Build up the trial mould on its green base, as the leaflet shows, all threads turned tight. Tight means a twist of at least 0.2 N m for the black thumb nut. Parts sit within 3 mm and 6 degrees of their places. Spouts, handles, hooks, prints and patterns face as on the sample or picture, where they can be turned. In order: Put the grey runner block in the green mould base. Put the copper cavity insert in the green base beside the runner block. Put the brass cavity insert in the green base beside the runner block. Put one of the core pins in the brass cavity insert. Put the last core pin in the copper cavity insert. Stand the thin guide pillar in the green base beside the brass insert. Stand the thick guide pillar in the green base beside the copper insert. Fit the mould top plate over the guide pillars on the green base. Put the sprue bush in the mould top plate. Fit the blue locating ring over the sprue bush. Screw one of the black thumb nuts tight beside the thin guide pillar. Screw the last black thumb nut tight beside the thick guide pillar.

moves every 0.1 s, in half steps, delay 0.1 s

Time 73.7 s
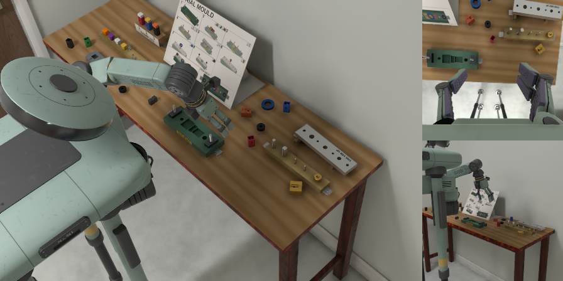C550 R473805522527594523569498428094e382776547

R428534588508496508460e401524449
R425536590509496510460e415534452
R426536588509496510460e428534454
R428534588509496510465e431514443
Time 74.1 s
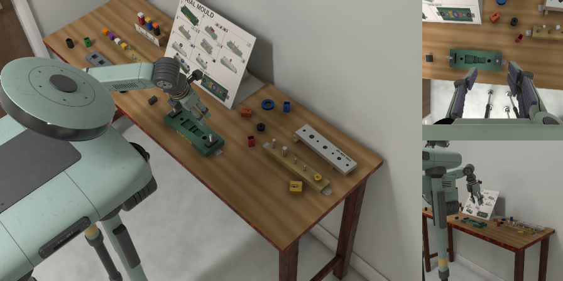C550 R459811539521594528571505429061e362783537

R424534588509496510500e439516445
R425534590509498512500
R427534590509498510500
R427536590509496510500
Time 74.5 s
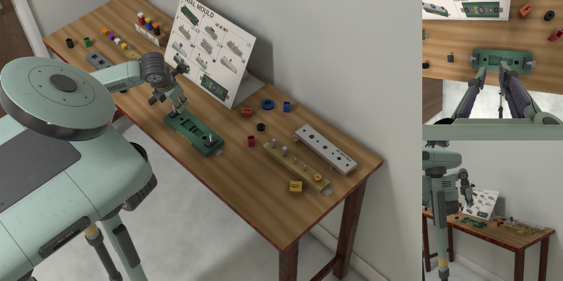C550 R442819559513593534571515431026e349788527

R428534588509496510500
R427536590509496512500
R428536588509496510500
R432538584509496510500
